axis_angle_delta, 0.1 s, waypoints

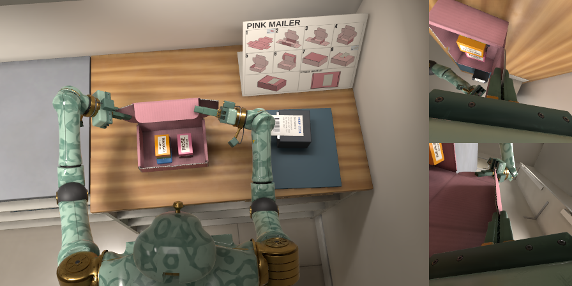R 557 -70 1056, 23 96 13, -44 -1 90, 2. L 579 169 993, 1 -71 -70, 99 8 -7, 2. Base. Camera 31 -75 2306, 31 -3 -95, -8 -100 1

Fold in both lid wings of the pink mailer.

right position: 0.1 0.1 -0.3; rotation: 0.01 -1.00 0.02 6.6; gripper: 0.0
left position: 0.0 0.0 0.0; rotation: -0.60 0.32 0.73 0.4; gripper: 0.0
base: 0.0 0.0 0.0
